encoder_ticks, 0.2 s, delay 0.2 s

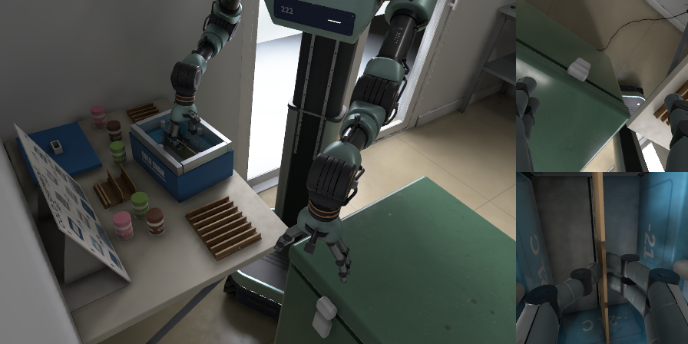R joints -29 23 118 17 -76 33, 315 -320 946, 20 -2 -98, 91 -37 19, 0, tips 0 -7 145, 12 8 146, -12 8 146. L joints 51 0 47 0 -97 90, 656 238 1086, 0 0 -100, 0 -100 0, 126, tips 0 75 145, 12 -74 147, -12 -74 147. Torso joints 942. Base. Camera 1222 328 1806, -70 -28 -66, -43 90 7
1723,2311,3388,2243,1182,2424,0,0,-7,145,12,8,146,-12,8,146,2625,2048,2579,2048,941,3072,126,0,75,145,12,-74,147,-12,-74,147,942,0,0,2048

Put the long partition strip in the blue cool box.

1720,2308,3381,2240,1196,2420,0,0,5,139,12,-2,141,-12,-3,141,2625,2048,2578,2048,941,3072,126,0,75,145,12,-74,147,-12,-74,147,942,0,0,2048
